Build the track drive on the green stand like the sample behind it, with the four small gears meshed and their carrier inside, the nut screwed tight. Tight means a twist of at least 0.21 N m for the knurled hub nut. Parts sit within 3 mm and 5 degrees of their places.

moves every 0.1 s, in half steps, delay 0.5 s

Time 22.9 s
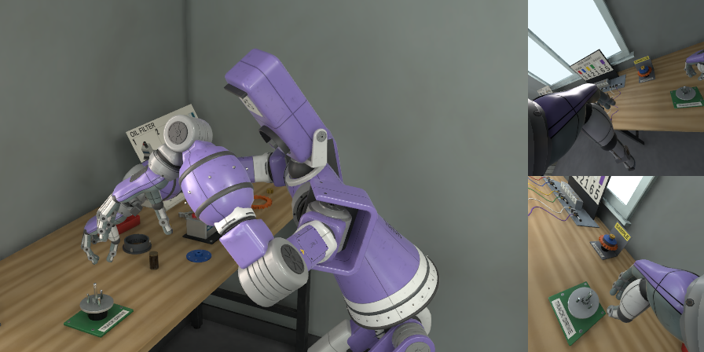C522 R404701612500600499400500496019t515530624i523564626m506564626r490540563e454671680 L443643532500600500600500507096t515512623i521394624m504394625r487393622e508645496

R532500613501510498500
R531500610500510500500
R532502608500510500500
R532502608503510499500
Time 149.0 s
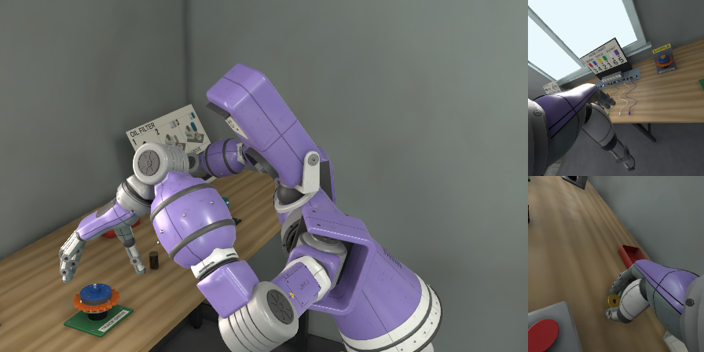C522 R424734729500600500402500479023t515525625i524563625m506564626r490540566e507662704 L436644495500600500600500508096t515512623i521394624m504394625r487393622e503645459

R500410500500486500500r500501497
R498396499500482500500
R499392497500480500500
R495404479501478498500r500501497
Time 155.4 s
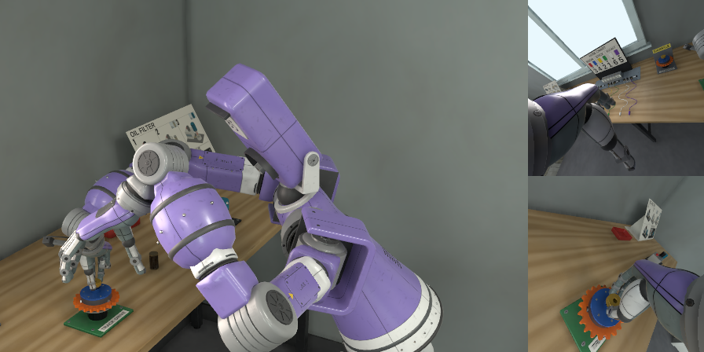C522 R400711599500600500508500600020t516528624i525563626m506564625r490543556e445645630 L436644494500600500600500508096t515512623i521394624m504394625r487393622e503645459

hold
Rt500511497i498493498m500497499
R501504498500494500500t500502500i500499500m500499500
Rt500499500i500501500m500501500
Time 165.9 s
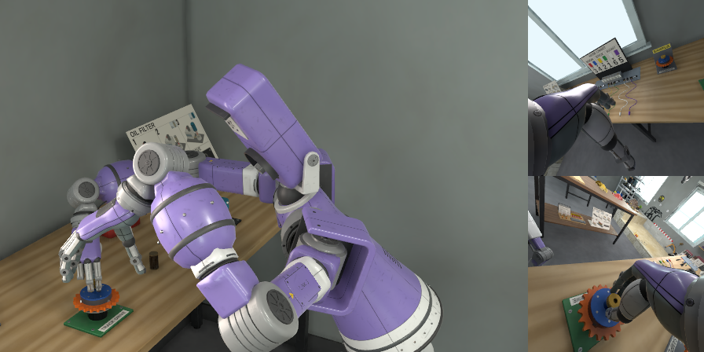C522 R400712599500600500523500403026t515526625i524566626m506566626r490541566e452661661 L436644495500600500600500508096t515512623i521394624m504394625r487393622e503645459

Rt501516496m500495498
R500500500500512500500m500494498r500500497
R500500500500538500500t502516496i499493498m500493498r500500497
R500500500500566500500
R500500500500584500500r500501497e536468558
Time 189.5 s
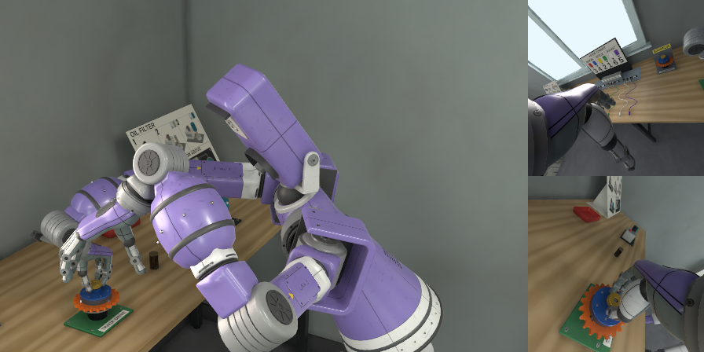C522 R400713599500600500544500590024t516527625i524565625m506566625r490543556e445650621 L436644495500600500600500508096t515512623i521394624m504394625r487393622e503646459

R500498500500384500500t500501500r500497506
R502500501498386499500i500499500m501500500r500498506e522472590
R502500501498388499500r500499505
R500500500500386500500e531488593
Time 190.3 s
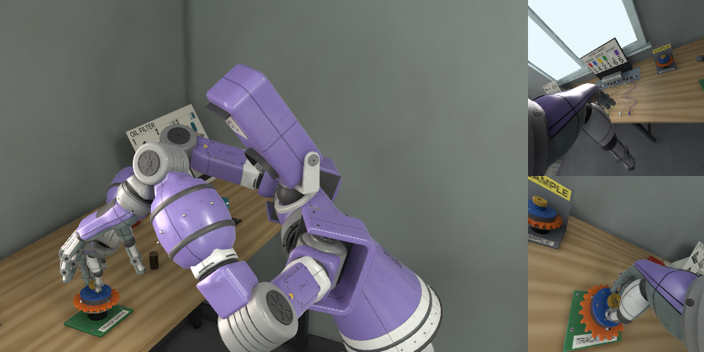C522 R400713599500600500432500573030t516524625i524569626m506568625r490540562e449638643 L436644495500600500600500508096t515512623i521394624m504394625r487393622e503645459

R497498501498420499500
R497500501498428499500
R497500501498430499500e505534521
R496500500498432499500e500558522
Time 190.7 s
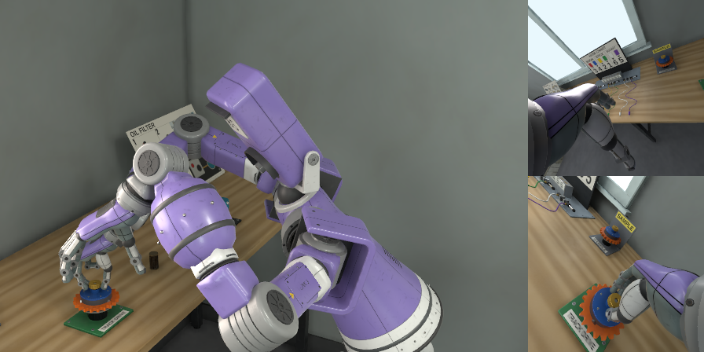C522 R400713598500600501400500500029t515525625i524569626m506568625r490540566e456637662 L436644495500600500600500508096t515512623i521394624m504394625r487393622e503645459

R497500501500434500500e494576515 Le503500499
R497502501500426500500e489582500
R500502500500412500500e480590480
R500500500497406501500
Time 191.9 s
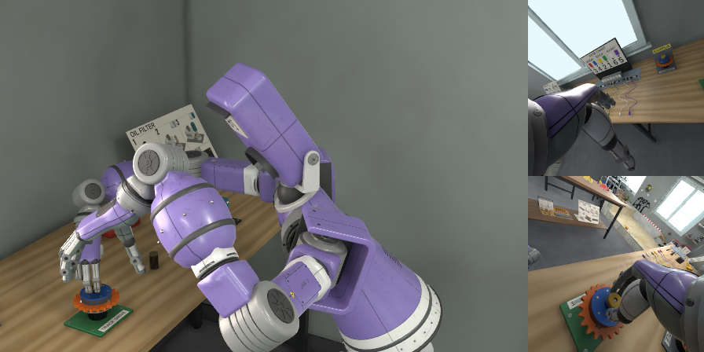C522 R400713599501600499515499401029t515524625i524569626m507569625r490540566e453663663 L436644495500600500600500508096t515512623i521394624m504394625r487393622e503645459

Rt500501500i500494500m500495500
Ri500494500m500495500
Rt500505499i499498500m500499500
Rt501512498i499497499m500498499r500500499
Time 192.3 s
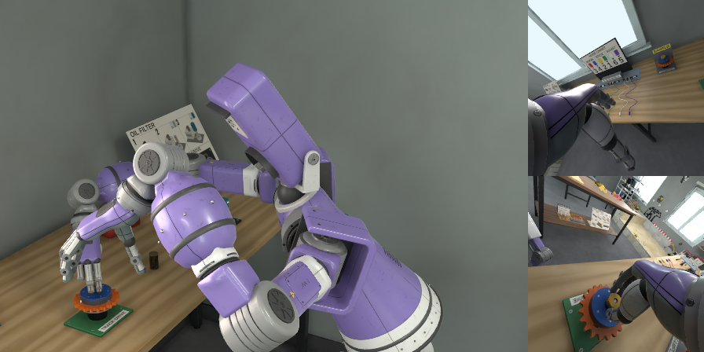C522 R400713599500600499522499403029t515524625i524569626m507569625r490540566e452663661 L437644495500600500600500508096t515512623i521394624m504394625r487393622e503645459

Rt502518496i499495498m500496498r500500497
Rt502518495i499492497m499494497
R498502499500506500500r500500497
R498502499500532500500r500500497
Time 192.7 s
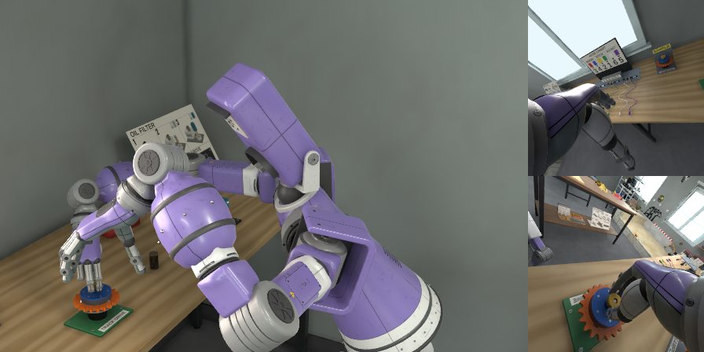C522 R400713599500600500522499403024t515525625i524563626m507564626r490540566e452663661 L436644495500600500600500508096t515512623i521394624m504394625r487393622e503645459

R500500500500562500500
R500500500500580500500r500501497e533476560
R500500500500590500500
R500500500500588500500e526452538
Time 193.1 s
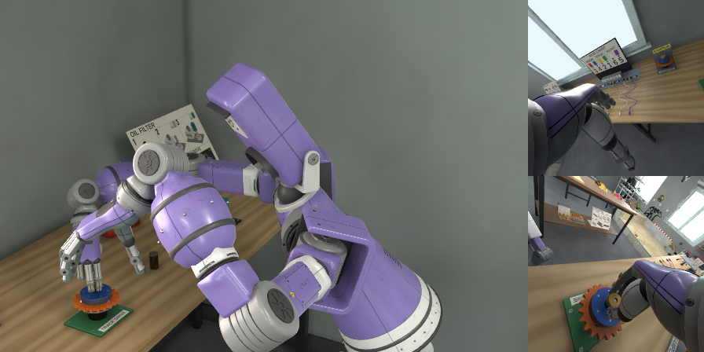C522 R400713599500600500522500403021t515528625i524563626m506564625r490540563e452663661 L436644495500600500600500508096t515512623i521394624m504394625r487393622e503645459

R500500500500586500500r500501498
R500500500500582500500
R501500498500584500500e501464498
R501500498500584500500r500501498
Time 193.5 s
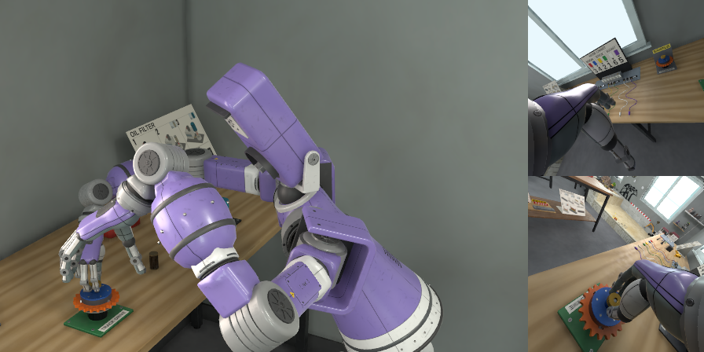C522 R400713599500600500486500401021t515528625i525563626m506564625r490540560e457661669 L436644495500600500600500508096t515512623i521394624m504394625r487393622e503645459

R500500500500588500500
R498500499500600500500e471492457
R498500499500610500500
R498500499502618501500e455494416
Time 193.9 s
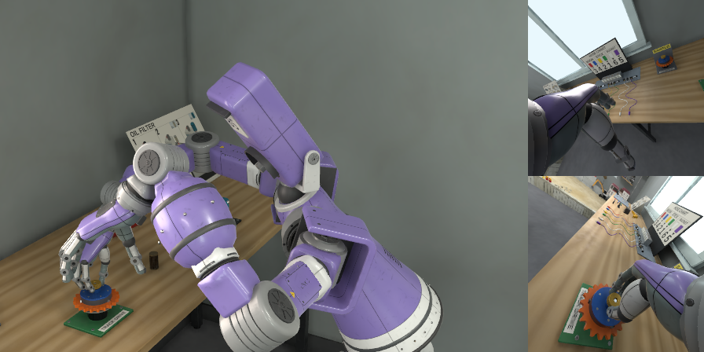C522 R400713599501600501432501427021t514528625i525563626m506564625r490542557e461652675 L436644495500600500600500508096t515512623i521394624m504394625r487393622e503645459

R498500499502616501500
R498500499502620501500e459506399
R500500500503618499500
R500500500503616497500e476504401
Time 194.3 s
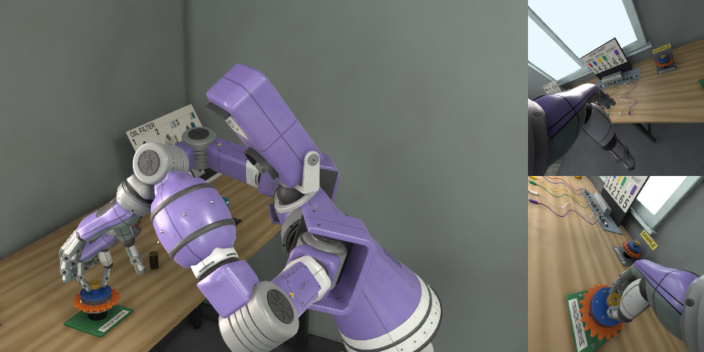C522 R400713599501600500402501481021t514528624i525563626m506564625r490543555e458649670 L436644495500600500600500508096t515512623i521394624m504394625r487393622e503645459

R501502498501620496500e483484393
R501500498501618498500e490480396
R501498498501618498500
R501498498501600498500e497526430
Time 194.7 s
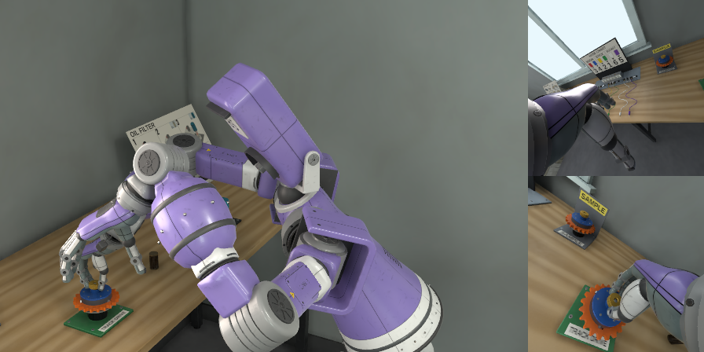C522 R400713599500600499419500559021t513528624i524563625m506564625r490543555e449649653 L437644495500600500600500508096t515512623i521394624m504394625r487393622e503645459

R503500499501582498500t506515496m500492497e501518442
R503500499501548498500
hold
R503500499498504499500t508515496i497492497
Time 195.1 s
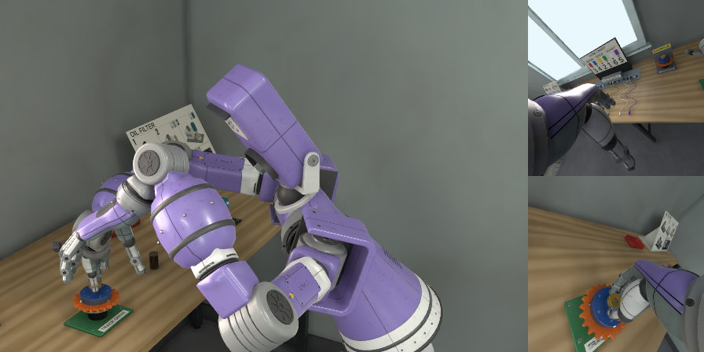C522 R400713599500600499489500599021t513528624i525563625m506564625r490543555e445647632 L437644495500600500600500508096t515512623i521394624m504394625r487393622e503645459

hold
hold
R501498498500498500500t505512497i499493498m500494498
Rt501504499i500497499m500498499
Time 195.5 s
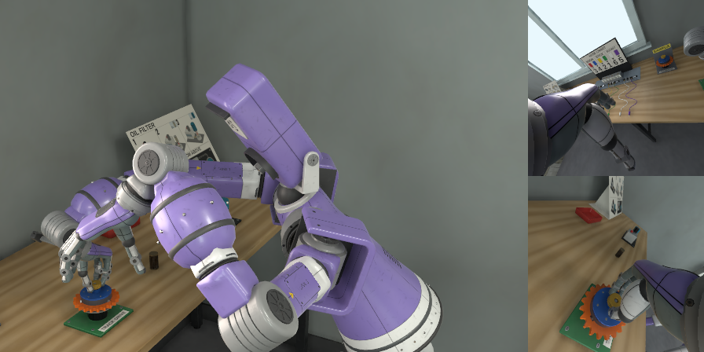C522 R400713599500600500544500590021t512528624i525563625m506565625r490543555e445651621 L436644495500600500600500508096t515512623i521394624m504394625r487393622e503645459

R501500498500496500500t500499500i501500500m500501500
R501500498500492500500t500499500i500501500m500501500
R501500498500472500500t500498500i499502500m500502500
R500500500500448500500t500497500i499502500m500502500
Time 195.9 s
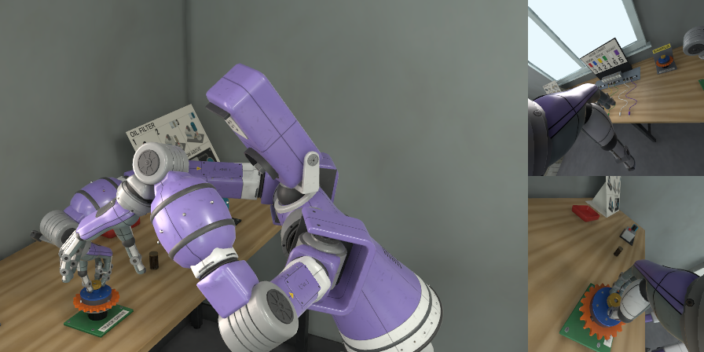C522 R400713599500600500546500589021t513528624i524564625m506565625r490543555e445651621 L436644495500600500600500508096t515512623i521394624m504394625r487393622e503645459

R500500500500424500500t500496500i499505500m500504500r500499502e503462542 Le500500500
R499500502500408500500t501497500r500499505
R499500502500400500500t502499500i500503500m500502500r500497506
R500500500500400500500r500498506e513464567
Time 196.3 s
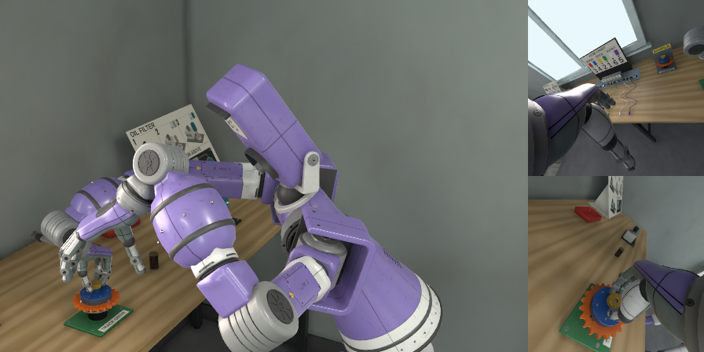C522 R400713599500600500542500591024t513527624i525565626m506566625r490543555e445651621 L436644495500600500600500508096t515512623i521394624m504394625r487393622e503645459

R500498500500414500500r500499505
R502498501500430500500r500500504
R502500501498460499500
hold
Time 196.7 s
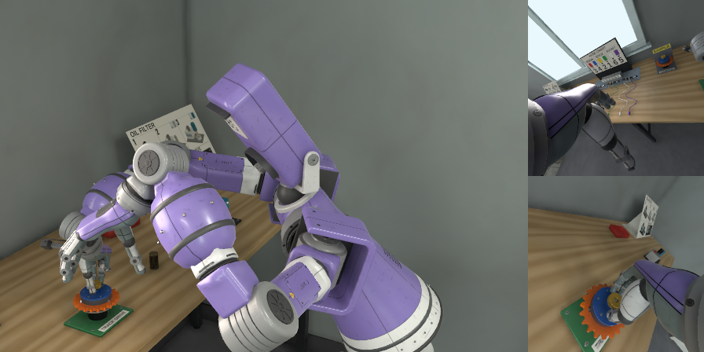C522 R400713599500600500494500600032t513523624i524570626m506570625r490542558e445644629 L436644494500600500600500508096t515512623i521394624m504394625r487393622e503645459

hold
hold
Rt501505500i500494500m500495500
hold
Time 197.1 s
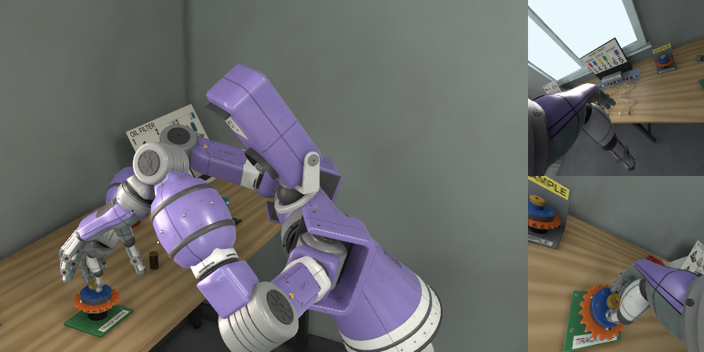C522 R400713599500600500437500577033t514523624i524571626m506571625r490540565e448639642 L437644495500600500600500508096t515512623i521394624m504394625r487393622e503645459

Rt500505500i500494500m500495500
Rt500499500i500494500m500495500
Rt500499500i500499500m500497500
Rt501512497i499494498m500495498r500500499
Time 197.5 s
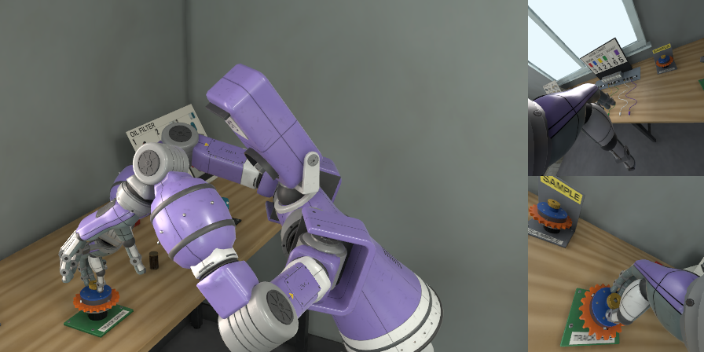C522 R400713599500600500432500573032t514523624i524571626m506570625r490540566e449638644 L436644495500600500600500508096t515512623i521394624m504394625r487393622e503645459

R501500498t503526492i498489496m500490495r500500497
Rt504534487i497484494m499486493
R500500500500504500500t504532487r500500497
R500500500500512500500i497483494m499485493r500500497
R500500500500518500500
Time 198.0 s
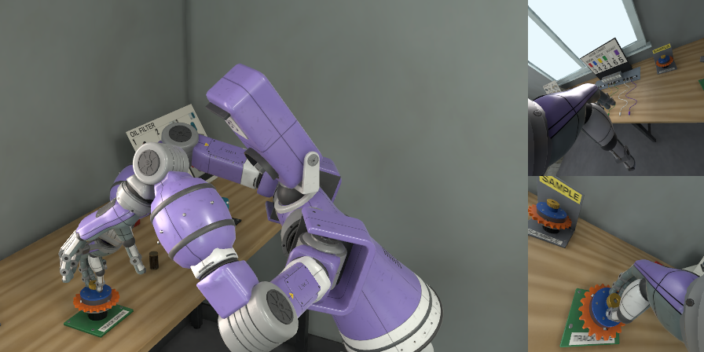C522 R400713599500600500432500573024t515525625i524564626m506565626r490540566e449638644 L436644495500600500600500508096t515512623i521394624m504394625r487393622e503645459

R500500500500524500500r500501497e495502479
R500500500500528500500
R499500502502530501500t507530488i497484494r500501497
R501500503500530500500t508529489i498485495
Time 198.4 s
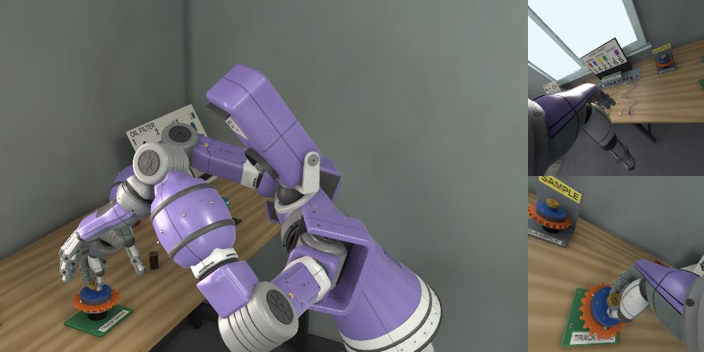C522 R400713599500600500433501574019t514529624i524563625m505564625r490540562e448639643 L436644495500600500600500508096t515512623i521394624m504394625r487393622e503645459

R502498501500530500500t509528489i498486495m500485494r500501498
R502500501500530500500t510528490
R502500501501530498500t510527490i497488495m499486494r500501499
R502500501501530498500t510526491i497488496r500501499e499504480
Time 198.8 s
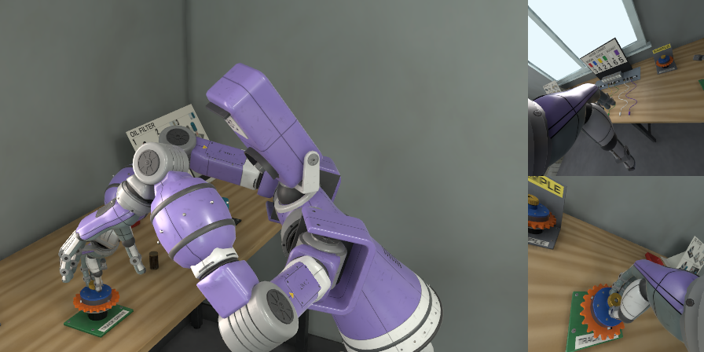C522 R399713598500600499447500585019t511529624i524562625m506565625r490541559e448639640 L436644495500600500600500508096t515512623i521394624m504394625r487393622e503645459

R502500501500530500500t511525491m499486494
R502498501500530500500
R500500500500530500500
R500500500500526500500
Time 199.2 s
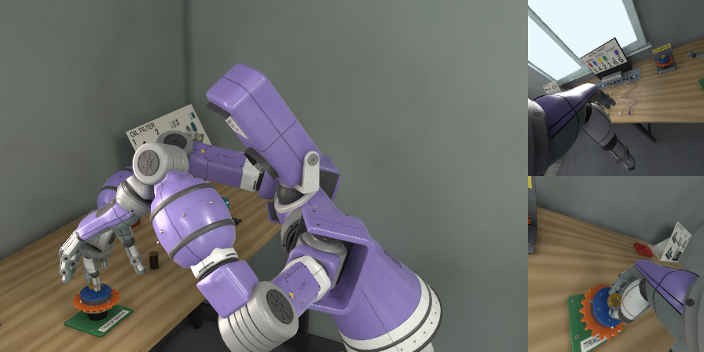C522 R400713599500600500466500594019t511529624i525562625m507565625r490542556e446641635 L436644495500600500600500508096t515512623i521394624m504394625r487393622e503645459

R502500501500524500500
R502500501500518500500
Rt508526490i496487495
hold
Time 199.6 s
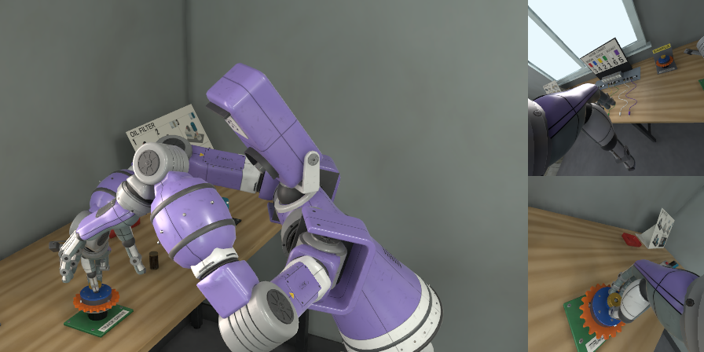C522 R400713599500600500486500599020t511529624i526563625m506565625r490543556e446643631 L436644495500600500600500508096t515512623i521394624m504394625r487393622e503645459

hold
R502500501500498500500t505514496i498493498m500493497
Rt500501500i501500500m500499500
R503498499500496500500t500499500i501501500m500501500
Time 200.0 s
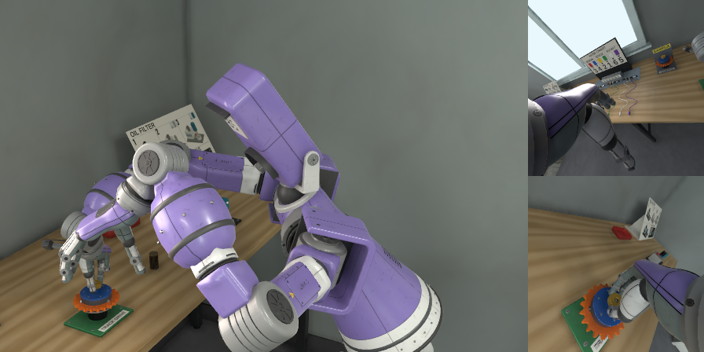C522 R399713599500600500500500600019t514529624i525562625m506565625r490543556e445645628 L436644495500600500600500508096t515512623i521394624m504394625r487393622e503645459

R501498498500492500500t500499500i500502500m500502500
R500500500500474500500t500499500i500502500m500502500
R500500500500454500500t500498500i500502500m500502500e506476528
R500500500500434500500t501495500i499506500m500505500r500499504
R500498500500422500500t501496500m500503500r500499505
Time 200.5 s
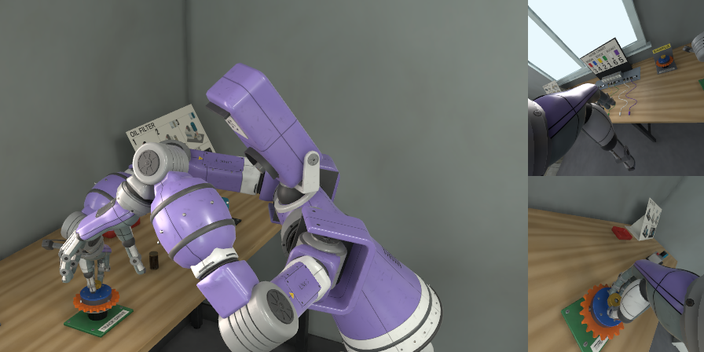C522 R400713599500600500499500600022t514528624i525563625m506566626r490543556e445645629 L436644495500600500600500508096t515512623i521394624m504394625r487393622e503645459

R500498500500426500500t501498500m500501500r500499506
R500500500500440500500i499501500r500499505
R500500500498466499500r500499505e507490526
R500500500498486499500
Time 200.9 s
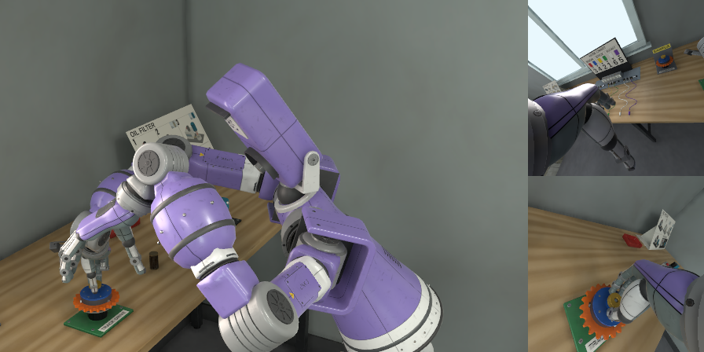C522 R400713599500600500476500597026t514526624i526566626m506568626r490543556e446643631 L436644495500600500600500508096t515512623i521394624m504394625r487393622e503645459

Rr500499502
hold
Rt500503500i500496500m500497500
Rt500508500i500494500m500494500
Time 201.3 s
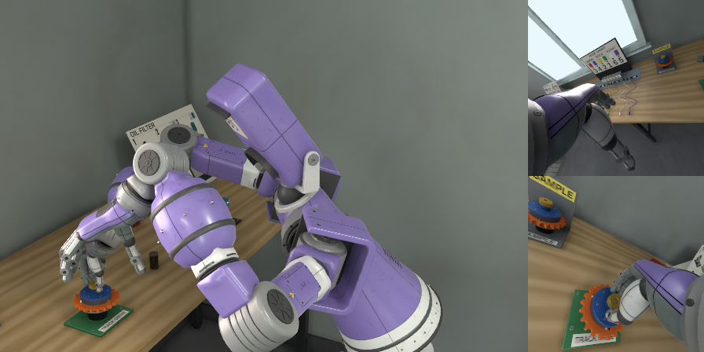C522 R400713599500600501434500575033t515523624i524571626m506571626r490541563e448639642 L436644495500600500600500508096t515512623i521394624m504394625r487393622e503645459

Rt500505500i500494500
Rt500504500i500494500m500494500
Rt501505498i500497499m500496498
Rt502518495i499492497m500491496r500501498
Rt503529489i498487495m500486493r500500497
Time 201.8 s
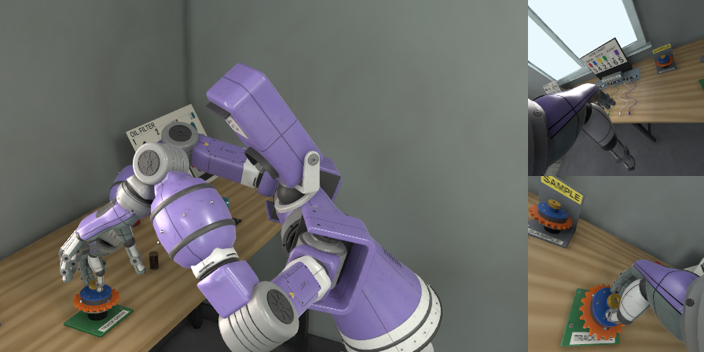C522 R400713599500600500432500573029t515524624i524569626m506569626r490540566e449638643 L436644495500600500600500508096t515512623i521394624m504394625r487393622e503645459

Rt503532487i497486495m499485493r500500497
R500500500500502500500i497485495m499484493r500500497
R500500500500508500500r500500497
R499500502500514500500r500500497
R499500502500520500500r500501497
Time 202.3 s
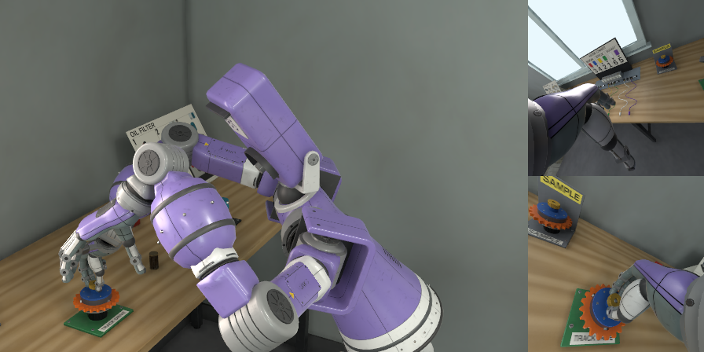C522 R400713599500600500432500573021t515528624i524563625m506565625r490541565e449638643 L436644495500600500600500508096t515512623i521394624m504394625r487393622e503645459

R499500502500526500500
R500500500500528500500r500501497
R502500501500528500500
R502500501500528500500
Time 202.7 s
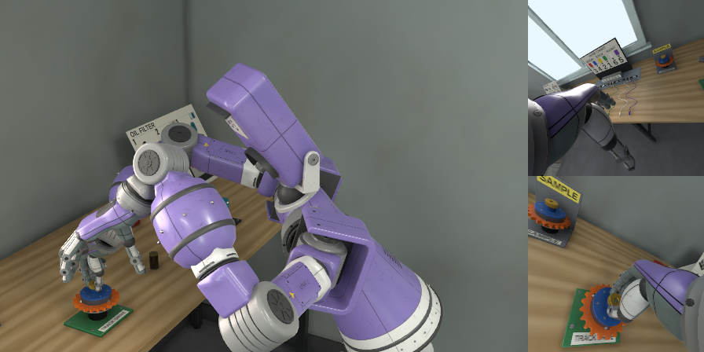C522 R400713598500600500434500576020t515530624i523564625m505565625r490540561e448638643 L436644495500600500600500508096t515512623i521394624m504394625r487393622e503645459

R501500503501528498500t508530488i498487495r500501499e498500478
R501500503501528498500
R502500501502528501500t511530489
R502500501500528500500
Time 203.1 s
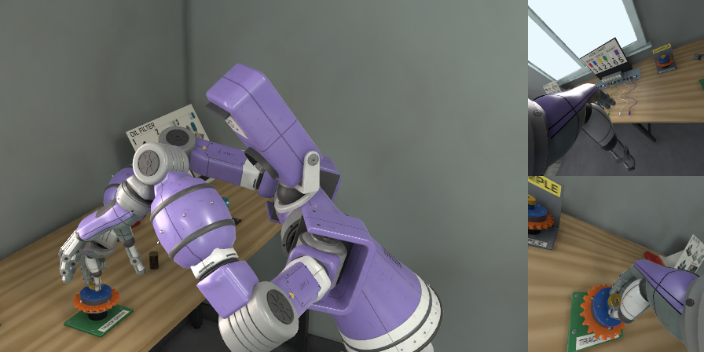C522 R399713598500600499449500586019t512530624i524562625m506565625r490542557e447640639 L436644494500600500600500508096t515512623i521394624m504394625r487393622e503645459

R504498501500528500500t513528489i497489496r500501500
R504500501500524500500t514528489i497490496
R504500501501520498500m499484493
Rt515527490
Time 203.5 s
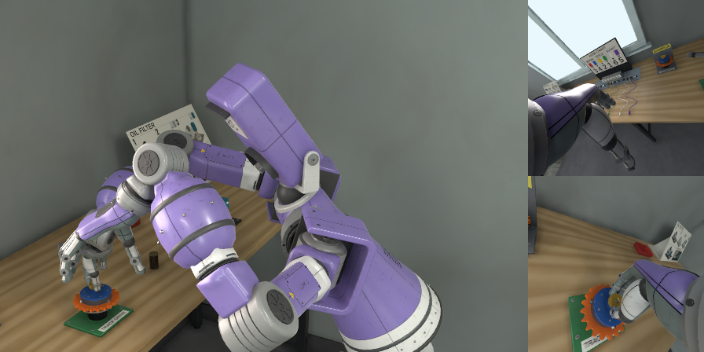C522 R399713598500600500466500594018t509530623i524561624m506565625r490543556e447641635 L436644494500600500600500508096t515512623i521394624m504394625r487393622e503645459

R502500501500506500500t516527490
hold
Rt516528489i497489496
Rt512522493i498491497m500488495
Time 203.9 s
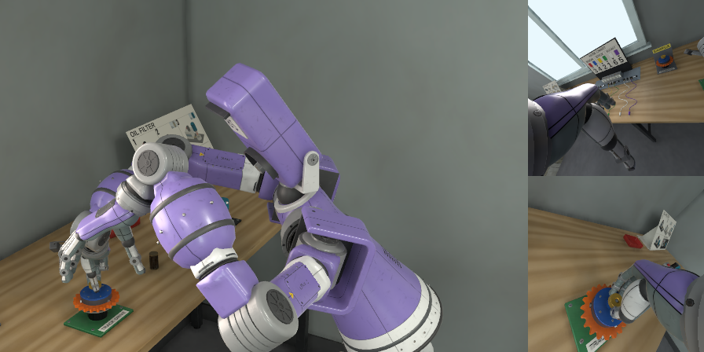C522 R399713599499600500482500598018t508530623i525561624m506566625r490543556e446643632 L436644495500600500600500508096t515512623i521394624m504394625r487393622e503645459

Rt504508498i499497499m500496498
Rt499500500i500501500m500501500
Rt500499500i500501500m500501500
Rt500498500i500502500m500502500
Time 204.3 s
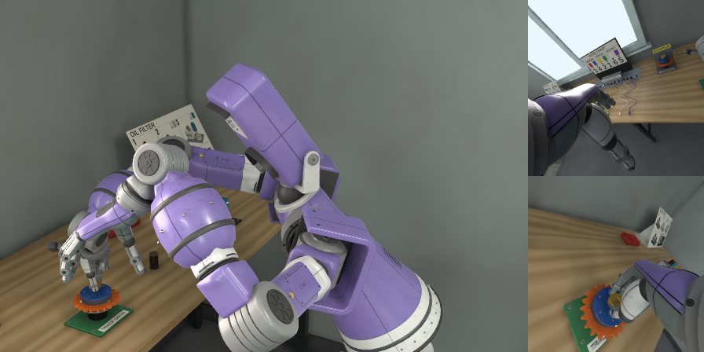C522 R399713599500600500485500599019t510530624i525562624m505566625r490543556e446643631 L436644495500600500600500508096t515512623i521394624m504394625r487393622e503645459

Rt501498500i500502500m500502500
Rt502494500i499506500m500505500r500499502
Rt504495500i499507500m500503500r500499505
Rt504497501i499505501m501501500r500499505
Ri499501501r500499505
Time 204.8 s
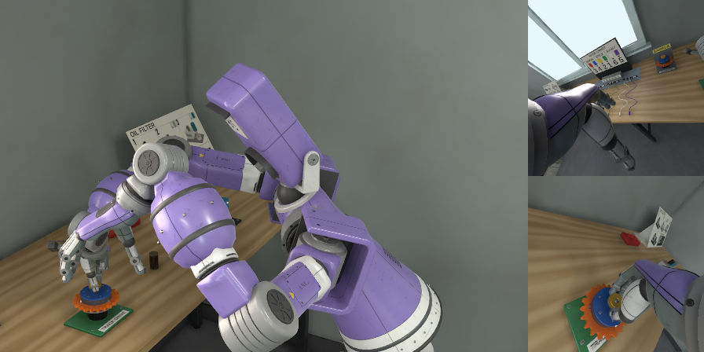C522 R399713599500600500486500599023t509528624i525563625m505567625r490543556e446643631 L436644495500600500600500508096t515512623i521394624m504394625r487393622e503645459

Rt502501500r500499505
Rr500498504
Rr500499503
Rt501500500
